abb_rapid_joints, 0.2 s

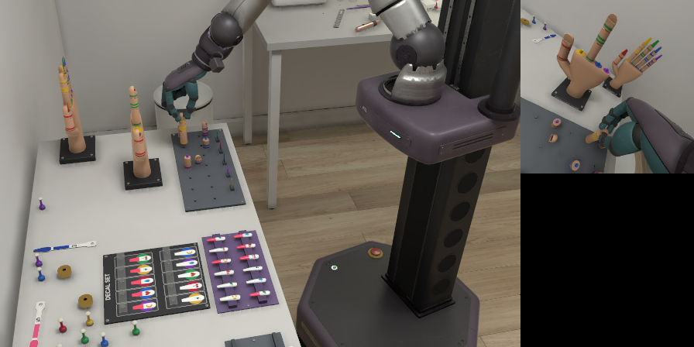R joints 63 41 32 106 -78 7 53, 505 -284 863, 0 0 -100, 93 -36 0, 7, tips 15 36 125, 24 57 126, 6 58 125, -10 42 56, -22 41 51. Torso joints 653. Base. Camera 922 966 1629, -37 -72 -58, -90 44 1
MoveAbsJ [62.8,41.3,32.1,106.3,-78.0,7.1,52.5], vmax, fine, tool0;
g_MoveTo 6.7;
Set_thumb [14.7,35.9,124.7];
Set_index [24.0,56.8,126.1];
Set_middle [6.0,58.3,125.2];
Set_ring [-9.7,41.9,56.2];
Set_little [-21.9,41.3,51.0];
Set_torso [653.4];
Set_base [0.0,0.0,0.0];

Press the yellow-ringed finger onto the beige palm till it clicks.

MoveAbsJ [71.4,41.1,44.0,106.0,-69.9,14.3,41.6], vmax, fine, tool0;
g_MoveTo 0.0;
Set_thumb [15.7,46.4,120.8];
Set_index [22.8,50.2,123.6];
Set_middle [5.8,54.5,123.6];
Set_ring [-10.7,43.7,55.4];
Set_little [-21.5,41.3,50.9];
